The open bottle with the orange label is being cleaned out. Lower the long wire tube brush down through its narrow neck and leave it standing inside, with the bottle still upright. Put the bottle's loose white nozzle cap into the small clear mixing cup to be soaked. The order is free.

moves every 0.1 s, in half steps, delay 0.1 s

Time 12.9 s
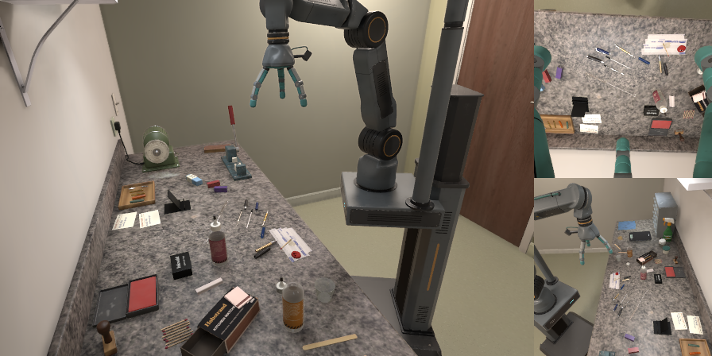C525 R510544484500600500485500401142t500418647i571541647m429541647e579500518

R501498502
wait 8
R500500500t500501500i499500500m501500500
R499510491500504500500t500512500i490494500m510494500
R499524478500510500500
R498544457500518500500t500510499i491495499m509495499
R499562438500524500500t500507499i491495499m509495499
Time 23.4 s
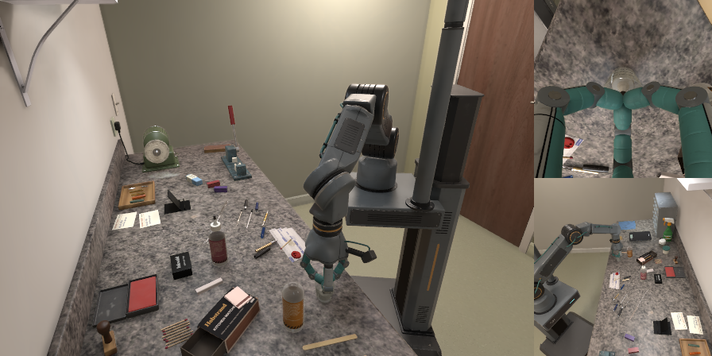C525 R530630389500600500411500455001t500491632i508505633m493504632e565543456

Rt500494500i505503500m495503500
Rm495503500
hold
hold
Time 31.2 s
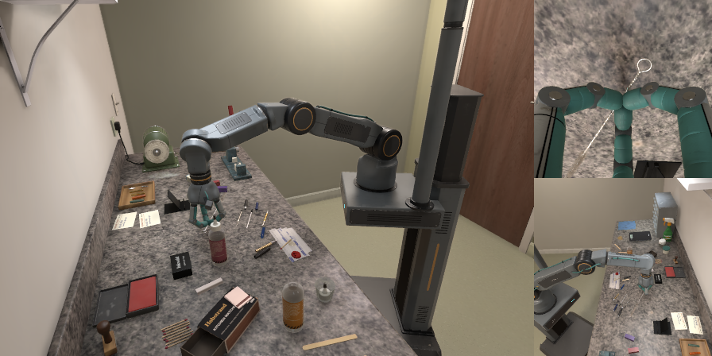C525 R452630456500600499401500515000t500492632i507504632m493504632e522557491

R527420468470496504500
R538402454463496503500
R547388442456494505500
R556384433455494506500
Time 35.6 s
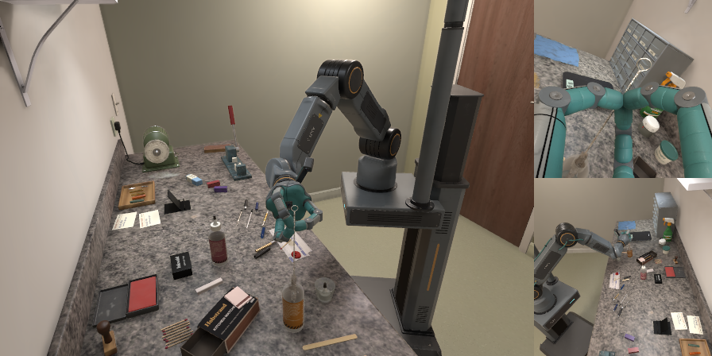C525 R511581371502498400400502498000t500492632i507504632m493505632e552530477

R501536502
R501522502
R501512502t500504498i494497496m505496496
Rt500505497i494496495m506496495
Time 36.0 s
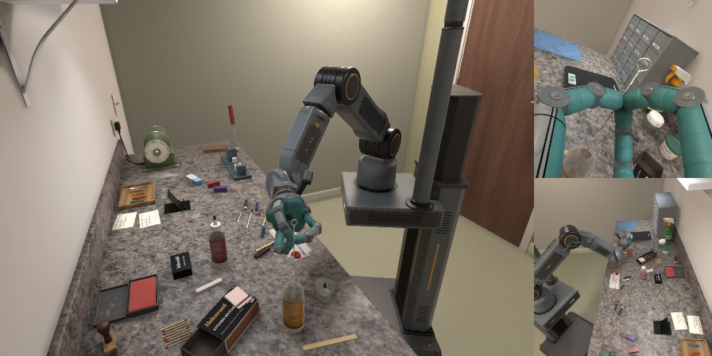C525 R511587371502498400400502498000t500492632i507504633m493504633e550534475

hold
Rt500504498i495497497m505497497
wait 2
Rt500502498i497498497m503497497
Rt500496499i503501498m497501498
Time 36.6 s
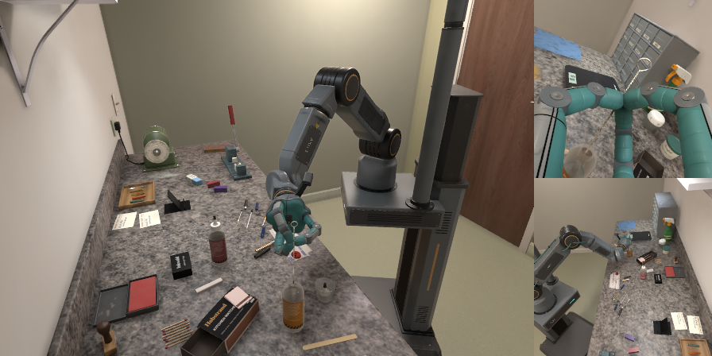C525 R511588371502498400400502498000t500492633i507504633m493505633e550534475

Rt500489500i509505499m491505499
Rt500488501i511506500m489506500
hold
Rt500496500i505503501
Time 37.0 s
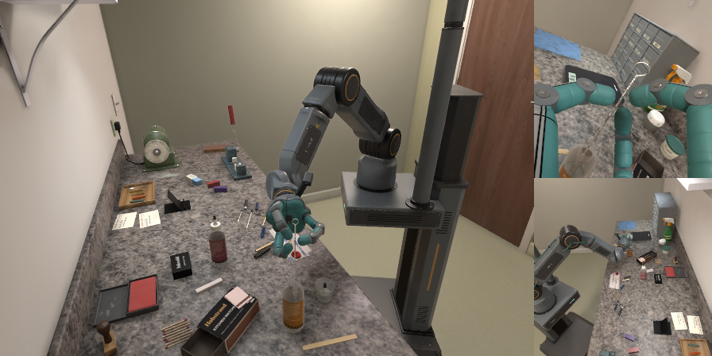C525 R511588371502498400400502498020t500481633i515508632m485509632e550534475

hold
hold
R502496511
R501494525
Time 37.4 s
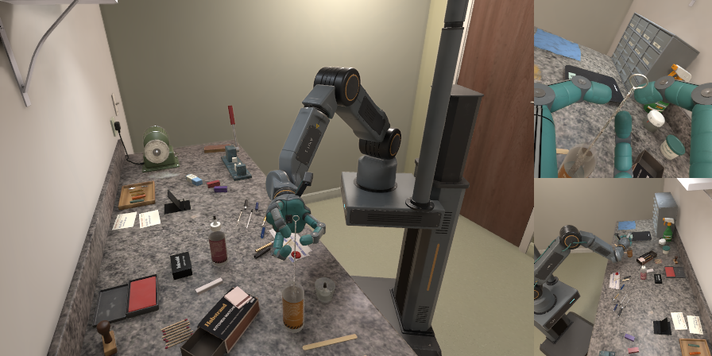C525 R511588371502498400400502498026t500479633i518510633m482510632e550534475

R501488548
R499476570
R497466583
R497458583
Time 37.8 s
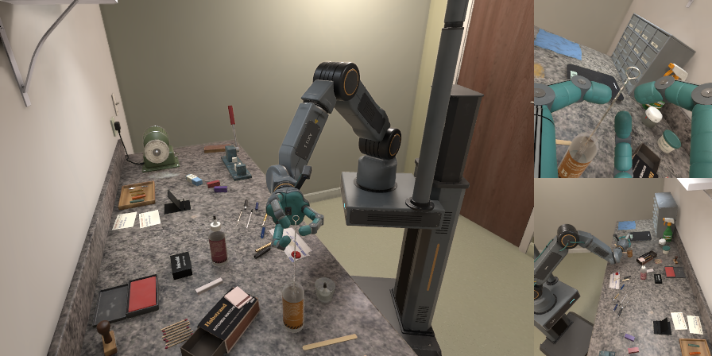C525 R511586379502498400400502498026t500479633i518510633m482510632e550531478

R500458574
R500462563
R499472547
R500482528
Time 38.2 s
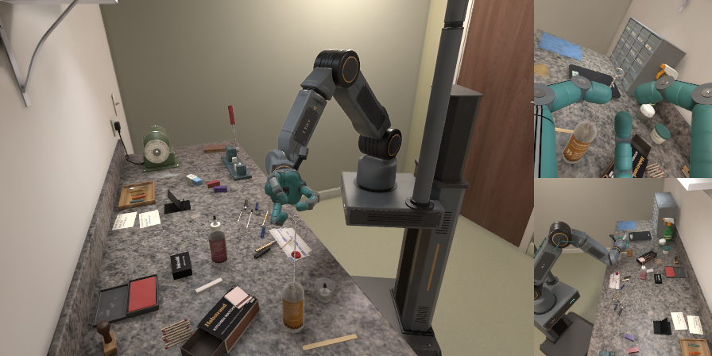C525 R511579390502498400400502498026t500479633i518510633m482510632e551524487

hold
hold
hold
hold
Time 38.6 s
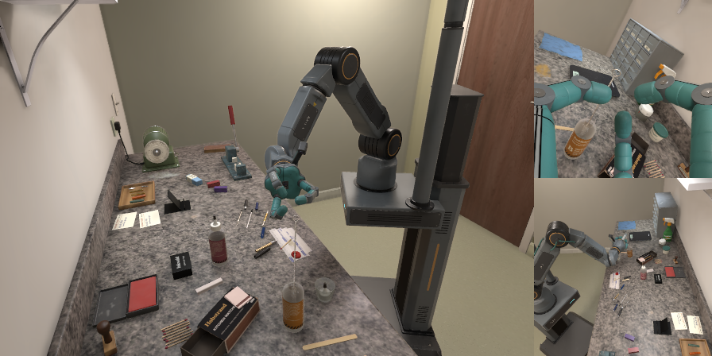C525 R511578392502498400400502498026t500479633i518510633m482510632e552522489

hold
hold
hold
hold
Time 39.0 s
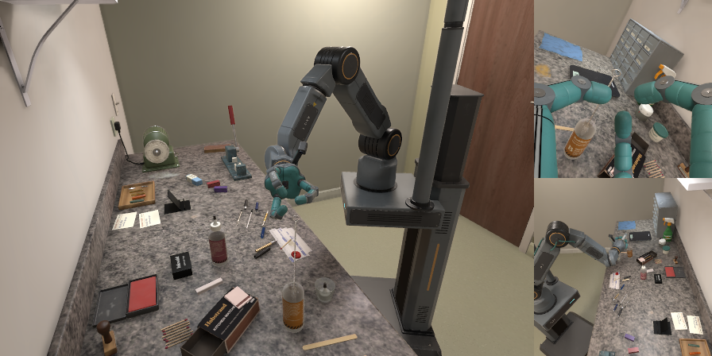C525 R511578392502498400400502498026t500479633i518510633m482510632e552522489

hold
hold
hold
hold
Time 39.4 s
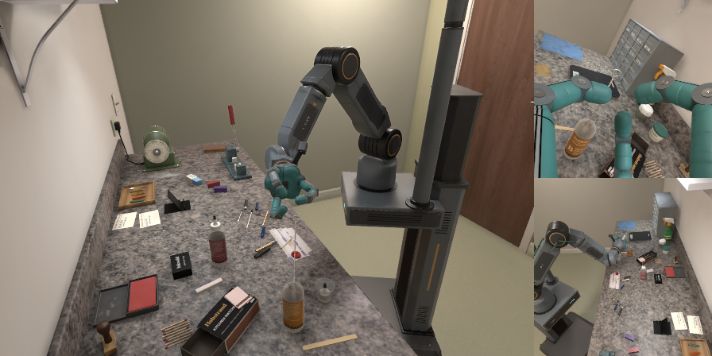C525 R511578392502498400400502498026t500479633i518510633m482510632e552522489

done
